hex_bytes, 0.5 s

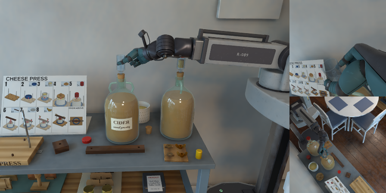R -100 245 984, -85 53 -2, -2 1 100, 16, tips 24 19 122, 15 68 123, 7 33 70, -7 29 64, -17 31 56. Base. Camera 618, 1 38 93, 100 -1 0

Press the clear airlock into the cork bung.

6EB73E5D74D87C6A04A7D7B077A8047FF8B98057F481989D7F280D87F7F67F7851800800800
